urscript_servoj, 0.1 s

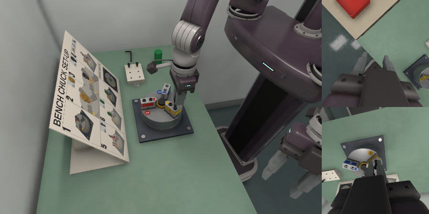R joints -30 29 34 87 1 31 -143, 409 12 159, -1 1 -100, 15 99 0, 12. L joints 30 2 33 127 -13 -2 13, 337 348 229, 30 17 -94, 49 -87 1, 48. Torso joints 813. Base. Camera 633 372 624, -26 -58 -77, -93 37 4
servoj([-0.5181, 0.5018, 0.5880, 1.5168, 0.0155, 0.5357, -2.4904]) # right
rq_move(223) # right
servoj([0.5282, 0.0295, 0.5710, 2.2253, -0.2342, -0.0416, 0.2227]) # left
rq_move(125) # left
set_torso([0.813])
set_base([0.000, 0.000, 0.0000])

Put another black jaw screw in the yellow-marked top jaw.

servoj([-0.5175, 0.5143, 0.5934, 1.5116, 0.0143, 0.5247, -2.4901]) # right
rq_move(255) # right
servoj([0.5289, 0.0299, 0.5696, 2.2270, -0.2355, -0.0428, 0.2235]) # left
